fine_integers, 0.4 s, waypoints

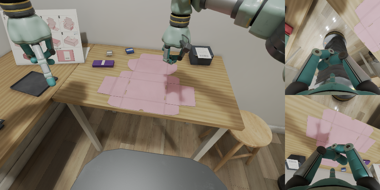R 560 -35 1009, -7 0 -100, 22 97 -1, 86, tips 0 28 101, -11 -7 122, -96 55 128. L 420 355 1066, -6 1 -100, 93 -36 -6, 87, tips 0 -29 101, -12 8 121, -96 -56 128. Base. Head 8 48. Camera 104 13 1339, 66 9 -75, 14 -99 0
56009,-3513,100886,-3435,-30518,71,8566,0,2841,10110,-1134,-712,12162,-9579,5545,12822,42001,35467,106583,-25533,-17591,740,8681,0,-2903,10094,-1204,755,12144,-9603,-5562,12800,0,0,0,1403,8395

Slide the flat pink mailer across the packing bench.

57412,-7591,95703,-5300,-29967,317,8623,0,2872,10188,-1307,-783,11952,-9707,5631,12660,49569,33152,101578,-15461,-26371,557,8705,0,-2802,10137,-1383,792,11980,-9720,-5603,12599,-30,1,-3,1541,8357
